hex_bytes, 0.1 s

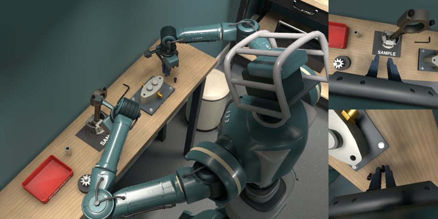R 60 1284 1127, 0 100 0, -51 0 86, 12. L -146 1163 768, -36 88 31, 66 0 75, 22. Base. Camera 1320, 3 81 58, 100 -4 0

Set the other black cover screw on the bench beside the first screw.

8037FE8128037FF810FFF800800800800800800CC2800800800
